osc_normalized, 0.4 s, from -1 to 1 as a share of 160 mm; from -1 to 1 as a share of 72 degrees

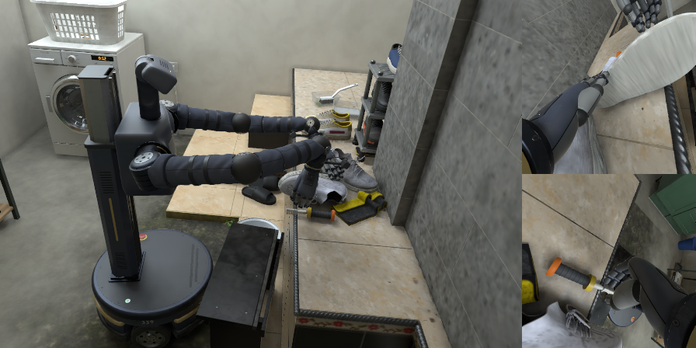R 602 -190 749, 2 44 -90, -39 -82 -41, 16, tips 15 32 124, 21 63 125, 4 63 125, -13 63 122, -28 65 109. L 720 36 713, 6 -20 -98, -32 93 -21, 29, tips 55 -104 74, 27 -143 98, 4 -153 102, -18 -145 97, -40 -123 85. Base. Camera 270 -1307 1564, 12 84 -53, 99 -11 6

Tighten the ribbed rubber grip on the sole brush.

[0.317, -0.039, 0.046, 0.072, -0.125, 0.039, 0.69, 0.002, -0.011, 0.005, 0.000, -0.008, 0.000, 0.000, -0.012, 0.000, 0.000, 0.000, 0.000, 0.000, 0.000, 0.000, 0.000, 0.000, 0.000, 0.000, 0.000, 0.000, 0.42, 0.016, 0.000, 0.000, 0.004, -0.015, -0.019, 0.000, 0.000, 0.000, 0.000, 0.000, 0.000, 0.000, 0.000, 0.000, 0.000, 0.000, 0.000]
